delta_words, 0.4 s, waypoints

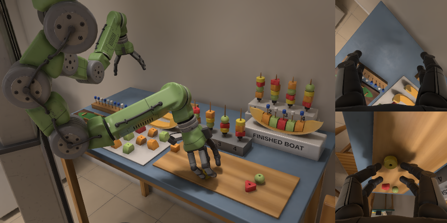R 88 544 716, 36 92 -14, 37 0 93, 41, tips 19 -28 146, 18 28 146, -18 28 146, -18 -28 147. L -228 408 1408, 8 98 19, 99 -10 7, 126, tips 18 74 147, 18 -74 147, -18 -74 147, -18 74 147. Base. Camera 583, -3 43 90, 100 8 0

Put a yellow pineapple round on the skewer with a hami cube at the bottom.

R down 8 close 20t500511500i500488500m500488500r500512500 L right 0 B500500500
